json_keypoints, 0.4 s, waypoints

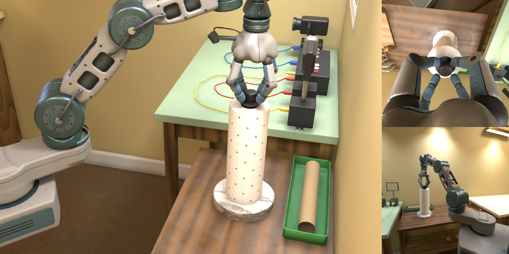R 641 -178 1104, 0 0 -100, 100 5 0, 43, tips 0 -31 157, 31 0 157, 0 31 157, -31 0 157. Base. Camera -3 -954 1592, 45 74 -51, 85 -52 0
{"arm": {"points": [641.0, -178.5, 1223.9, 609.7, -180.0, 1103.8, 673.0, -176.7, 1104.0], "thumb": [0.0, -31.1, 157.4], "index": [30.5, 0.0, 157.3], "middle": [0.0, 31.3, 157.5], "ring": [-31.2, 0.0, 157.0]}, "base": [0.0, 0.0, 0.000]}

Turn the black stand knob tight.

{"arm": {"points": [641.2, -178.0, 1224.2, 624.3, -204.4, 1104.0, 658.6, -150.8, 1104.3], "thumb": [0.0, -31.3, 157.3], "index": [30.6, 0.0, 157.2], "middle": [0.0, 31.9, 157.5], "ring": [-30.9, 0.0, 157.0]}}
